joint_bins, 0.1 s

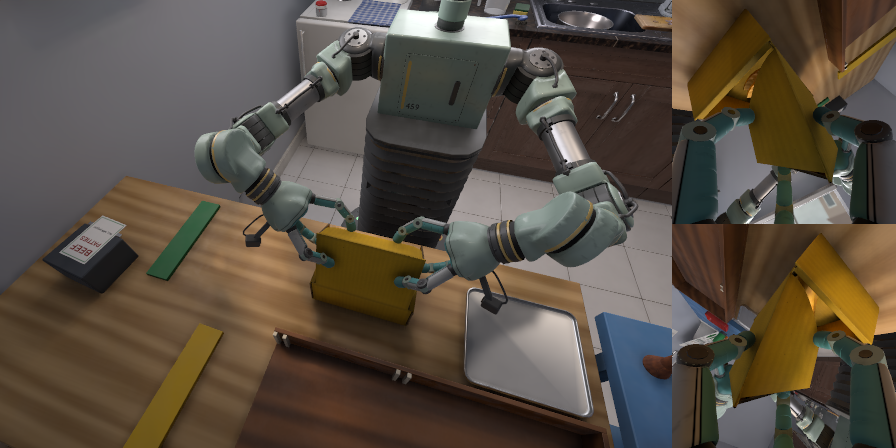R joints 69 33 -40 82 -117 113 -3, 569 -124 157, 1 73 -69, -98 -12 -15, 74, tips 0 -45 147, 39 23 147, -39 22 147. L joints 72 24 -46 82 -117 104 9, 571 22 159, 1 -73 -69, 98 -13 15, 74, tips 0 45 146, 38 -24 146, -39 -21 147. Torso joints 267. Base. Camera 876 -21 630, -59 -18 -79, -29 96 0

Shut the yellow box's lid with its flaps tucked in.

128 130 124 134 126 128 120 130 128 128 128 128 128 128 128 128 128 130 129 122 133 126 129 119 131 128 128 128 128 128 128 128 128 128 128 128 128 128
